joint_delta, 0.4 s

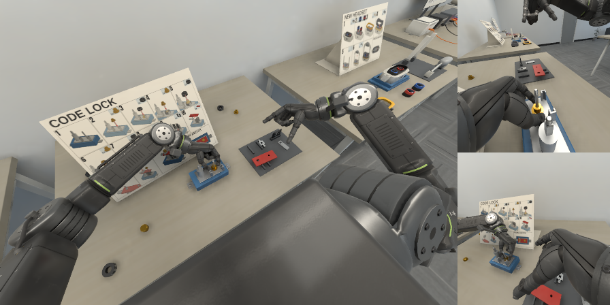R joints -43 49 56 127 113 -70 14, 318 -330 192, -6 76 -64, 100 9 0, 60, tips 12 -10 103, 13 88 104, 5 36 63, -8 34 56, -18 32 51. L joints 59 8 -77 76 105 -65 -19, 386 -139 48, -58 -9 -81, -10 99 -3, 13, tips 14 -22 104, 13 -57 105, 5 -38 53, -9 -36 47, -18 -35 43. Torso joints 690. Base. Camera 113 -39 549, 48 -29 -83, -52 -86 0

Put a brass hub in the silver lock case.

R583489439498403491571484t500512501i499487501m500500500r500500500l500500500 L521507509528505492532499t499499500i500499500r500501500l500500500 B500500500
